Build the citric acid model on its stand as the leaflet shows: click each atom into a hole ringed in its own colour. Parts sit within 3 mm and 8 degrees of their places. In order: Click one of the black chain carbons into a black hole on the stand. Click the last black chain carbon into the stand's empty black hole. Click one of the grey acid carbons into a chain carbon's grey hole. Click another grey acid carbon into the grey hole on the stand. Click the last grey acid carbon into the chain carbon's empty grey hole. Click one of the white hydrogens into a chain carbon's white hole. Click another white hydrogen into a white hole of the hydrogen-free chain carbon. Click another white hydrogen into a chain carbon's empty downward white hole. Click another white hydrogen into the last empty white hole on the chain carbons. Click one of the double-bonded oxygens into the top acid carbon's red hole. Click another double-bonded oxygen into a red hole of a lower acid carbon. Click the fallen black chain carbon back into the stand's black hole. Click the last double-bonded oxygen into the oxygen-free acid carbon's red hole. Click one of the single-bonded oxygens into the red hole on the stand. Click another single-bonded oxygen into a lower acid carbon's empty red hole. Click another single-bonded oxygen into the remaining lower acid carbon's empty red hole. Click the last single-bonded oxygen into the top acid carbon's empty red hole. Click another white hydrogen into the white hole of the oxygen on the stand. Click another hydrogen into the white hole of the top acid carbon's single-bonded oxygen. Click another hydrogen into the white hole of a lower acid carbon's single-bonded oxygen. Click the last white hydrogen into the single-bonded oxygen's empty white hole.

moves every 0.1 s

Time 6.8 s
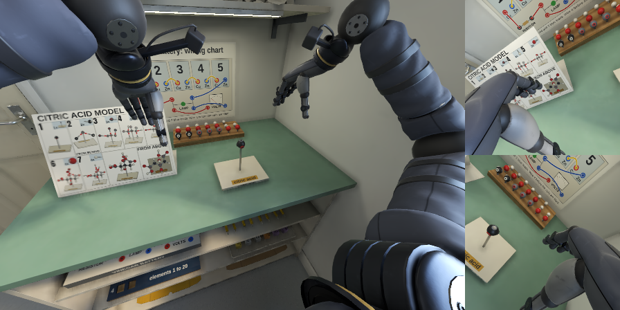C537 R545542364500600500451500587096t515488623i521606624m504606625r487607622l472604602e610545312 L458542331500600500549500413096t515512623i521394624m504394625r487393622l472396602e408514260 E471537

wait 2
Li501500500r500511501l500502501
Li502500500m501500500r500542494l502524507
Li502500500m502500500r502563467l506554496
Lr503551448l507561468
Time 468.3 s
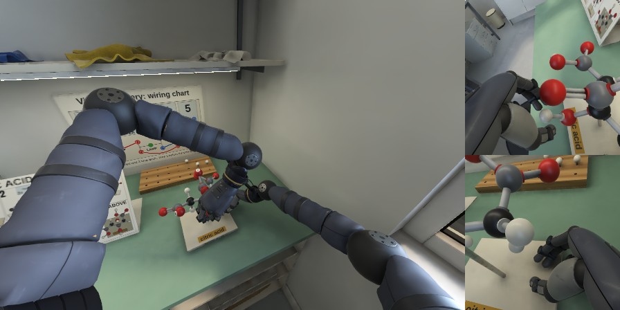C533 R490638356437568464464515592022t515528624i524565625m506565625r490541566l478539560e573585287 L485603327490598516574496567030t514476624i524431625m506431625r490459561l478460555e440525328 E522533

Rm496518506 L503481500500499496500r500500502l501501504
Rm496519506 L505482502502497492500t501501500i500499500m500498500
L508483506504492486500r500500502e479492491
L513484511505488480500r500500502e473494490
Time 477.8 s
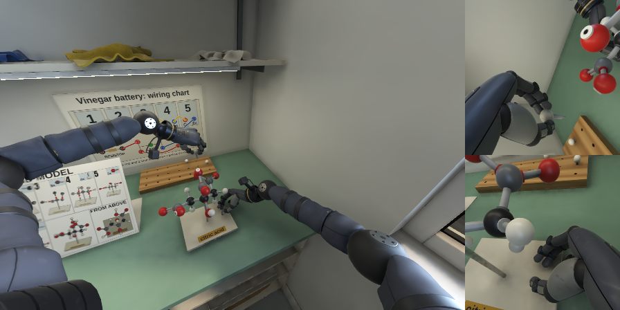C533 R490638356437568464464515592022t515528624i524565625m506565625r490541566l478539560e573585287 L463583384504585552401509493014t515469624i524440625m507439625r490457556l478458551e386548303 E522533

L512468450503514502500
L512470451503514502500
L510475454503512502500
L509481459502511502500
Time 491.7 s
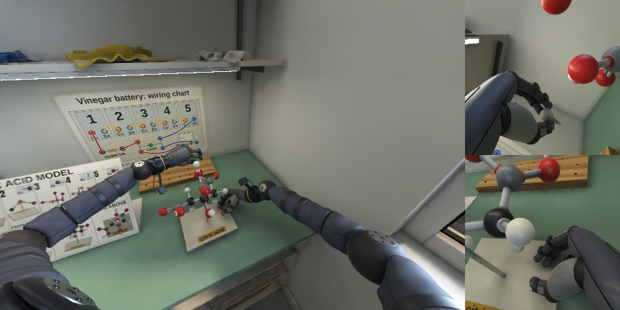C533 R490638356437568464464515592022t515528624i524565625m506565625r490541566l478539560e573585287 L461597389544554572426567495014t515468625i525439626m507438625r490457556l478458551e383589287 E522533

L484494450517515509500e493524456
L479497448517515508500e500530454
L478499445516516508500
L479502441515518508500
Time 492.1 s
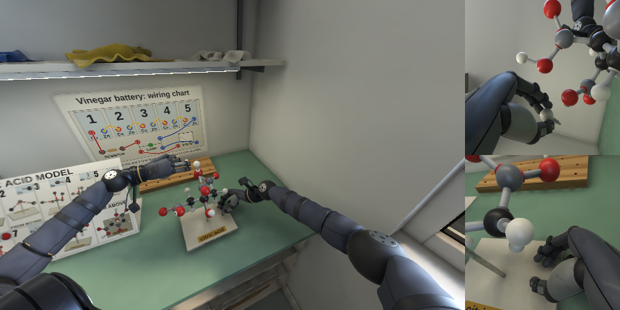C533 R490638356437568464464515592022t515528624i524565625m506565625r490541566l478539560e573585287 L454593369552542574421556524014t515468625i525439626m507438625r490457556l478458551e382600268 E522533

L481504439515519507500e505518457
L483506438515519506500e505513459
L485506438514518506500e507510461
L487507439514518505500e508508463
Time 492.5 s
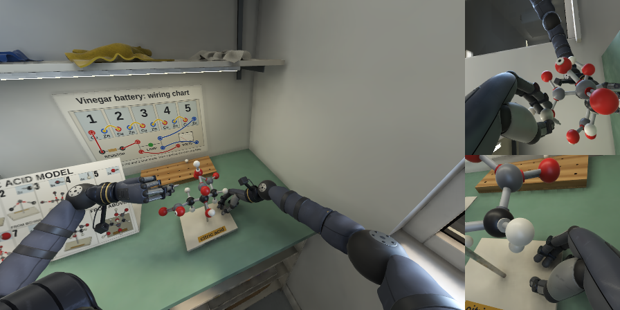C533 R490638356437568464464515592022t515528624i524565625m506565625r490541566l478539560e573585287 L447593338569529566428536559014t515468625i525439626m507438625r490457556l478458551e384606250 E522533

L490508444513518505500e508506469
L494508451512518505500e507505475
Rm496517506 L500509464510516504500e505503486
L505510478508513503500e503502495
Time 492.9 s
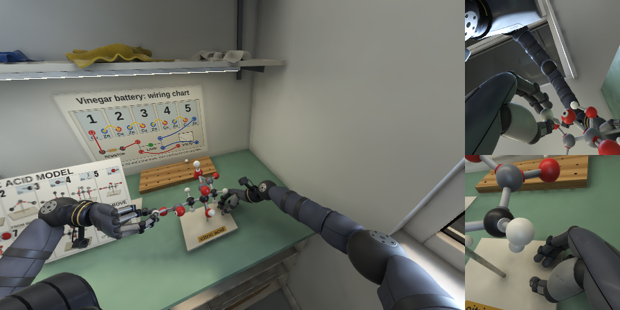C533 R490638356437568464464515592022t515528624i524565625m506565625r490541566l478539560e573585287 L444594317581523554442519579014t515468625i525439626m507438625r490457556l478458551e387608239 E522533

L508509493505509502500
L509507504
Rm496516506 L506505507500502500500
L502503505499501500500
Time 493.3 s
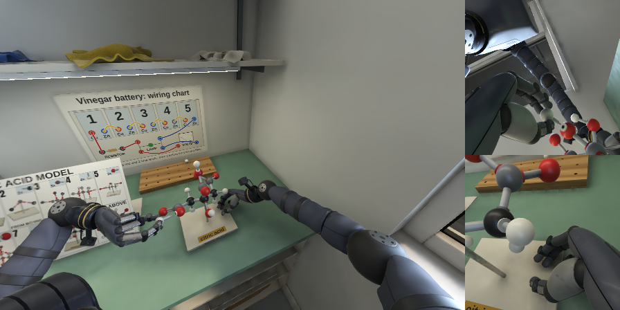C533 R490638356437568464464515592022t515528624i524565625m506565625r490541566l478539560e573585287 L448597313586521547450512586014t515468625i525439626m507438625r490457556l478458551e388609240 E522533

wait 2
Rm497516506
hold
L500500503
hold
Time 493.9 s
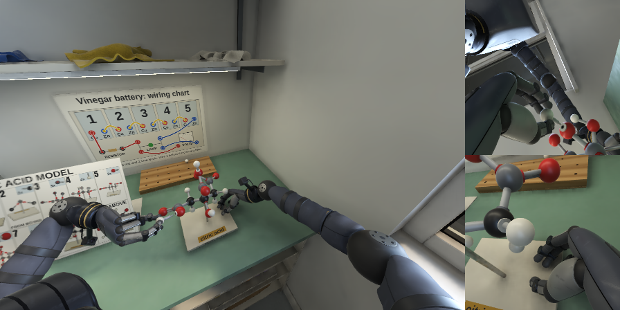C533 R490638356437568464464515592022t515528624i524565625m506565625r490541566l478539560e573585287 L448597313586521546450513586014t515468625i525439626m507438625r490457556l478458551e388609241 E522533

hold
hold
L500501505
L501502507500499500500
L502503507
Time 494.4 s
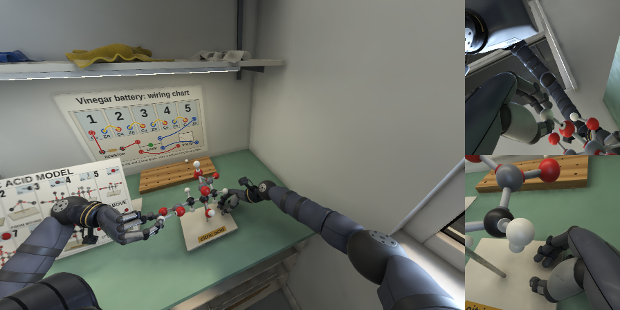C533 R490638356437568464464515592022t515528624i524565625m506565625r490541566l478539560e573585287 L449597314586521547450512586014t515468625i525439626m507438625r490457556l478458551e388609241 E522533

L503503506
L503502506
L503502506
L503503506
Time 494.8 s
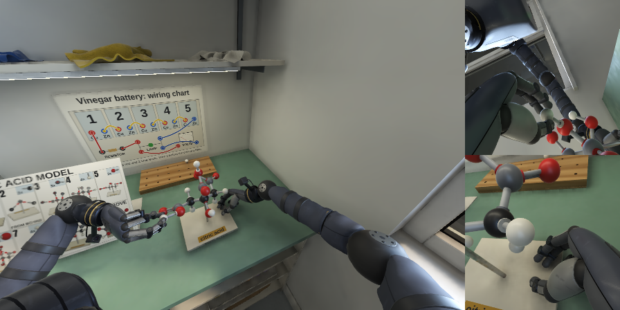C533 R490638356437568464464515592022t515528624i524565625m506565625r490541566l478539560e573585287 L450598316586521547450512586014t515468625i525439626m507438625r490457556l478458551e388610243 E522533

L502503506
L501502505
Rm498516507
hold
hold
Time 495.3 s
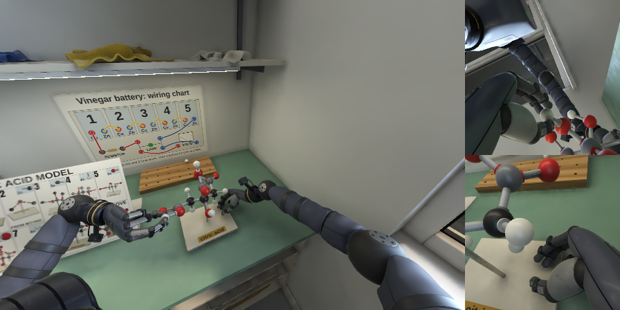C533 R490638356437568464464515592022t515528624i524565625m507564625r490541566l478539560e573585287 L451598316585521547450512586014t515468625i525439626m507438625r490457556l478458551e388610243 E522533

R500520495m497517506 L501502504t502485495i498508497m499507497r500500501l500500501
R500521495 L503502506500499500500t503477491i497512495m499510495
L504503507t503476491i497513495m499511495
R500522495m497518506 L504503507500499500500t503478492r500500499l501500500
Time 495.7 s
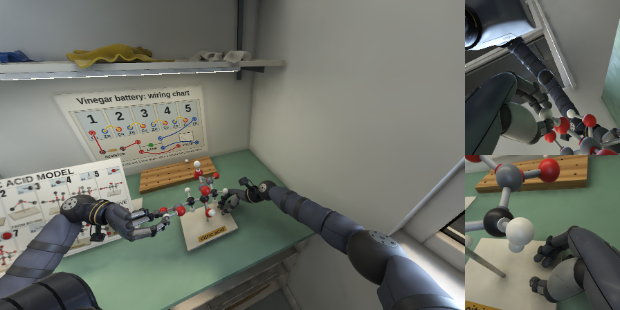C533 R491638356437568464464515592022t515528624i524565625m507565625r490541566l478539560e573585287 L452598317585521548449512585012t515466624i524439625m506439625r490457557l478458552e388610244 E522533

Ll501500499
hold
R500522495m496518506
R501522495 L503503507
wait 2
L502502505
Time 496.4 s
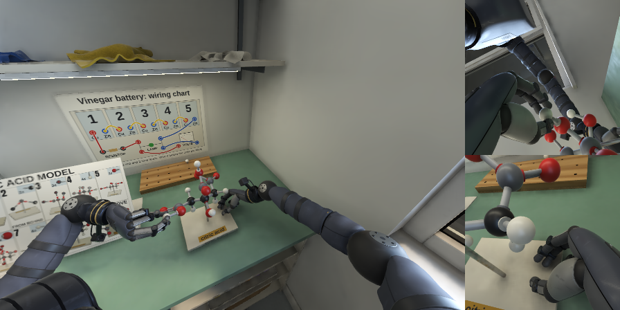C533 R491638356437568464464515592022t515528624i524565625m507565624r490541566l478539560e574585288 L452598318585521548449512585012t515466624i524439625m506439625r490457556l478458551e388611245 E522533

R501521496 L500502504e498497497
R501520496m496517507 L499501502
R500519496 L498501501
hold
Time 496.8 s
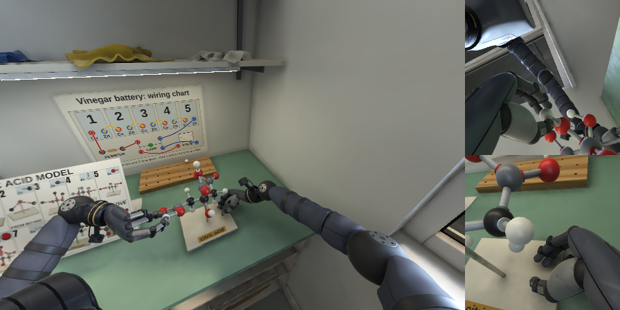C533 R490638356436568464464515592022t515528624i524565625m507565625r490541566l478539560e573585287 L451598317585521549448512585012t515467624i524439625m506439625r490457556l478458551e388610243 E522533

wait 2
Rm495517506 Lt501488496i499506498m500505498
Rm495518506 L500501503t500499500i500499500m500501500
Lt500501500i500498500m500498500
Lt500502500i500497500m500497500
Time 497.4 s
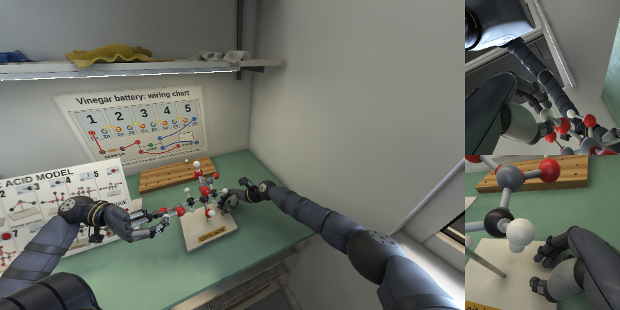C533 R490638356436568464464515592022t515528624i524565625m506565625r490541566l478539560e573585287 L451598317585521548449512585016t515469625i524438626m506438625r490457556l478458551e388610243 E522533

Rm496518506 Lt500503500i500497500m500496500
Lt500507500i500494500m500493500r500501502l500501501
Rm497518506 Lm500495500r500503503l501503503
Lr500502506l500501504
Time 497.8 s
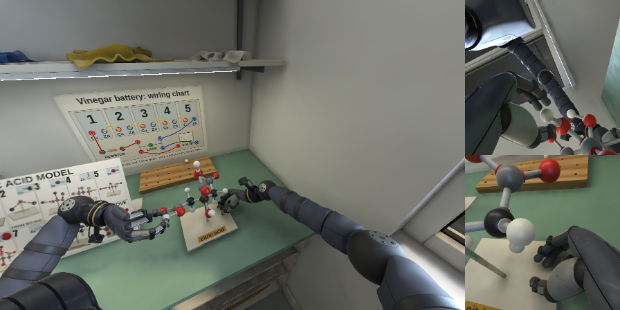C533 R490638356437568464464515592022t515528624i524565625m506565625r490541566l478539560e573585287 L451598317585521548449512585028t515475625i524432626m506431625r490459557l478459552e388610243 E522533

Lt500501500r500501504l500501503
L494500499r500500503l500499504
L486498495r500500502l501501504
L480495499497497500500r500500502l501501504
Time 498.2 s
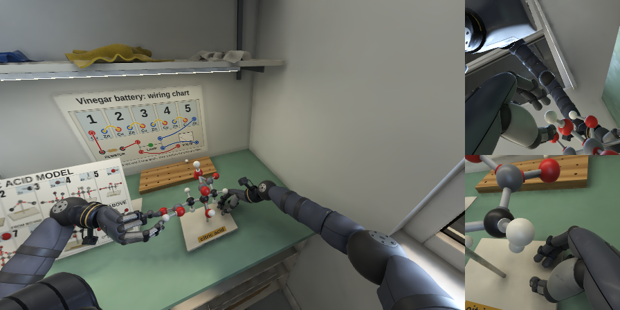C533 R490638356437568464464515592022t515528624i524565625m506565625r490541566l478539560e573585287 L447597315585521549448512585030t515476625i524431626m506431625r490460563l479460558e388610241 E522533

L477492507494494500500t500501500i500499500m500499500r500500502
Rm497518506 L482491525490490500500i500498500r500500502e490490506
L491493544488486500500r500500502e487487519
L501496557487484500500m500499500e487487529
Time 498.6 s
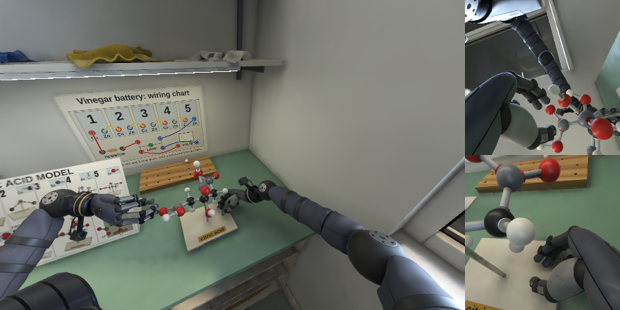C533 R490638356437568464464515592022t515528624i524565625m506565625r490541566l478539560e573585287 L441594324577528557437522575032t514477625i524429626m506430625r490460565l479461559e384606244 E522533

L508498563488484500500r500500501e489487535
L513500565488483500500e490485538
L515501565489483500500e491482538
L516503564489482500500e492479539
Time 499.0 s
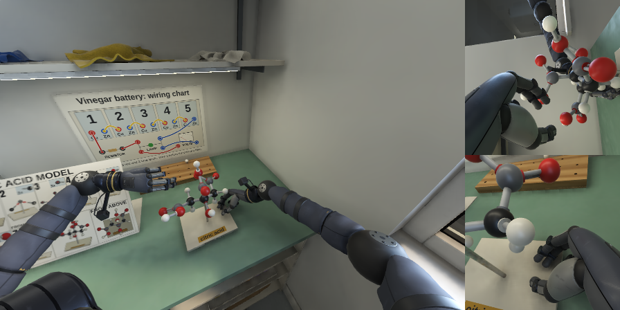C533 R490638356437568464464515592022t515528624i524565625m506565625r490541566l478539560e573585287 L445593351562539568422534553032t514477625i524429626m506429625r490460566l479461559e380599260 E522533

Rm498518506 L517504564489482500500e493474540
L518506561489482500500e496472541
L518509557490482500500e498469539
L515511552491482500500
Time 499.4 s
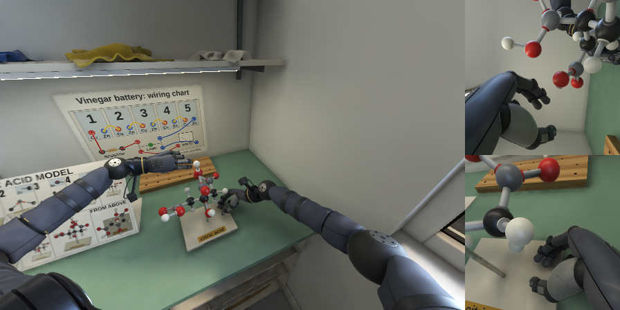C533 R490638356437568464464515592022t515528624i524565625m507565624r490541566l478539560e573585287 L453596378541553574411540521032t514477625i524429626m506429625r490460566l479461559e377586278 E522533

Rm497518507 L508512548492483500500
L503513545492484500500e510491528
L500515545491484500500e515504527
Rm496518506 L497517549490483500500e521511530
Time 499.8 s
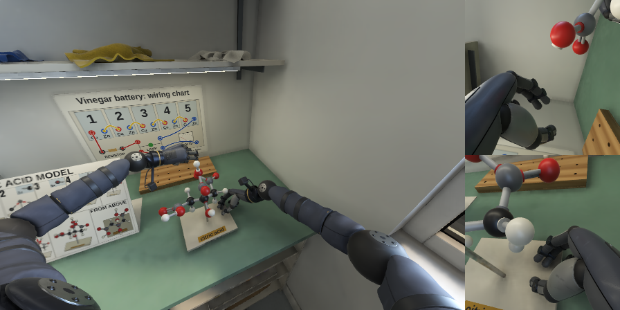C533 R490638356437568464464515592022t515528624i524565625m507565625r490541566l478539560e573585287 L453601397523562575409541494032t514477625i524429626m506429625r490460566l479461559e382581291 E522533

L493519554488481502500e527514533
L490520556487478505500e530509536
L486520556487476509500e534504538
L485520551490474511500
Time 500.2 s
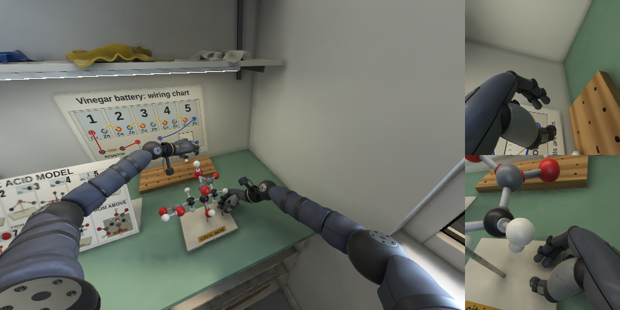C533 R490638356437568464464515592022t515528624i524565625m506565625r490541566l478539560e573585287 L446609419494576565414529458032t514477625i524429626m506429625r490460566l479461559e394585306 E522533

L486522545493473513500
L487523537498475514500
L489523530502477514500
L490524523505481512500
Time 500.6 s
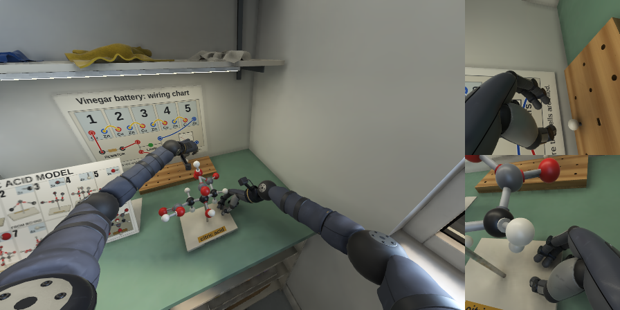C533 R490638356437568464464515592022t515528624i524565625m506565625r490541566l478539560e573585287 L439618433458573554431513429032t514477625i524429626m506429625r490460566l479461559e409589317 E522533

L492522519507485510500
L494519514506489508500
L497516510504492506500
L498510506503496504500
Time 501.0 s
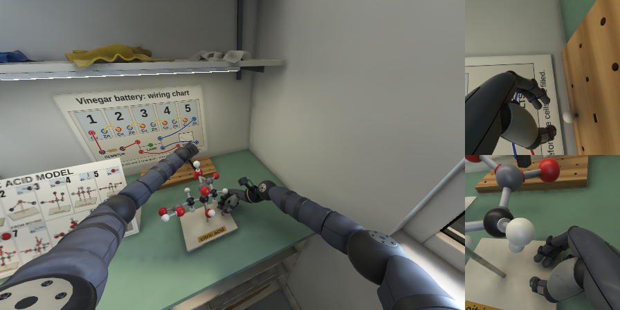C533 R490638356437568464464515592022t515528624i524565625m506565625r490541566l478539560e573585287 L436624437444564552441513420032t514477625i524429626m506429625r490460566l479461559e418594320 E522533

hold
L500503503
hold
L501505503
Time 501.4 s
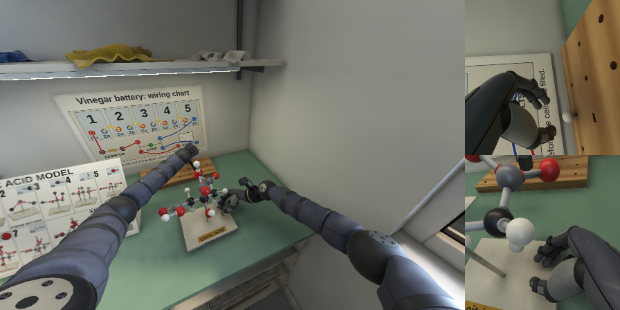C533 R490638356437568464464515592022t515528624i524565625m506565625r490541566l478539560e573585287 L436625437443563553441513420032t514477625i524429626m506429625r490460566l479461559e419595319 E522533

L498512505499500501500
L495519508
Rm496518506 L494521509
L494519508
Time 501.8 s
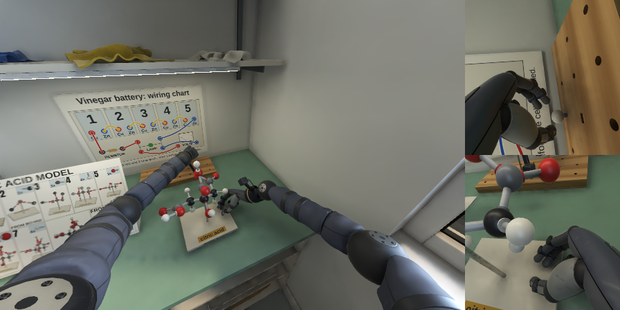C533 R490638356437568464464515592022t515528624i524565625m506565625r490541566l478539560e573585287 L434631439442563552441512420032t514477625i524429626m506429625r490460566l479461559e422596320 E522533

L495517507
L495515507
L497511506
hold
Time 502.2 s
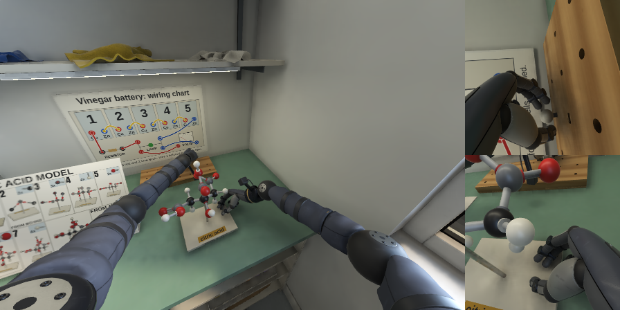C533 R490638356437568464464515592022t515528624i524565625m506565625r490541566l478539560e573585287 L432635441442563552441512420032t514477625i524429626m506429625r490460566l479461559e425596321 E522533

hold
Lt501494500i499505500m500504500
Li499506500m500505500
Lt500494500i500506500m500505500
Lt500495500i500506500m500505500
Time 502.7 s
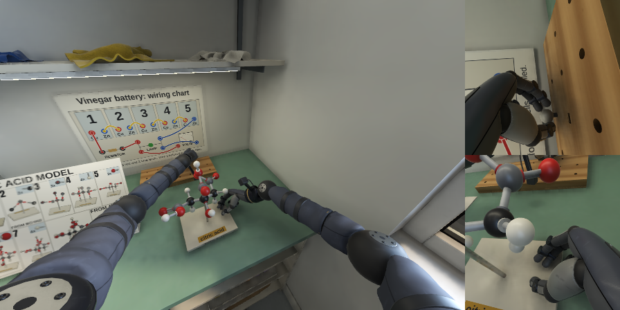C533 R490638356437568464464515592022t515528624i524565625m506565625r490541566l478539560e573585287 L432635441442563552441512420023t515472625i523434626m506433625r490460566l479461559e425596321 E522533

Lt500495500i500506500m500505500
Lt500495500i500506500m500505500
Lt500499500i500501500m500505500
Lt500495498i500503499m500501499
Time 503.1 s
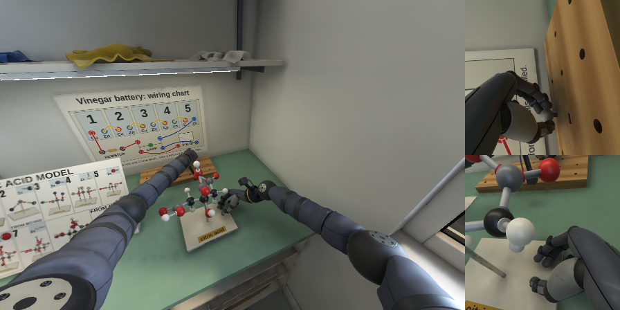C533 R490638356437568464464515592022t515528624i524565625m506565625r490541566l478539560e573585287 L432635441442563553441512420015t515469625i524439626m506438626r490460566l479461559e425596321 E522533

Lt501491497i499504498m500502498r500499498l500500499
Lr500500497l500500497
hold
Lt500493498r500500497l501500497
